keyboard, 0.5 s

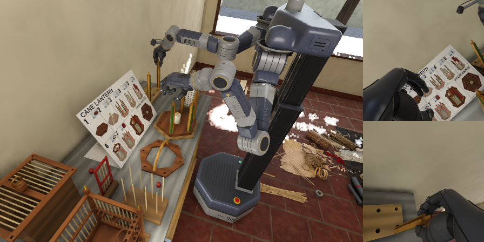R -96 507 1120, 0 100 0, -58 0 81, 14, tips 15 33 124, 24 63 125, 7 61 125, -10 42 56, -22 41 51. L -6 399 614, -32 93 19, 81 37 -45, 32, tips 15 -23 124, 24 -70 125, 6 -70 126, -10 -40 66, -22 -39 60. Base. Camera 735, 6 65 76, 100 -9 0

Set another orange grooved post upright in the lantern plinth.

R> d18 r4 s61 q34 x14
